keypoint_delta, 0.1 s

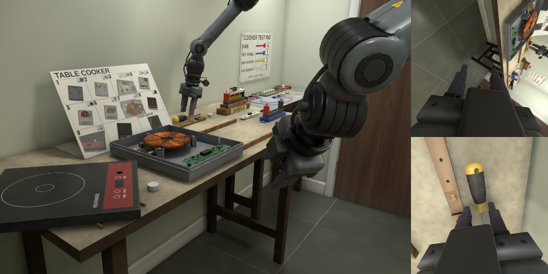R -78 350 1492, -17 98 5, -81 -17 56, 37. L 136 246 579, -17 71 69, -17 -71 69, 48. Base. Camera 1195, 0 30 95, 100 -2 0

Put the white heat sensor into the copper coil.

R505476500500500500500500500 L500500501 B500500500
